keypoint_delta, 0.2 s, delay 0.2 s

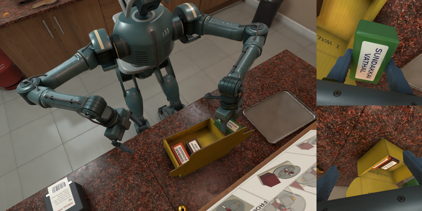R -126 688 309, 49 87 -11, 24 -1 97, 110. L 260 725 372, 19 96 -20, 71 0 70, 54. Base. Camera 849, -4 84 55, 100 5 0

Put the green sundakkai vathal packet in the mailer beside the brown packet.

R500500500499499496501499505 L446503470492500468473499509 B500500500
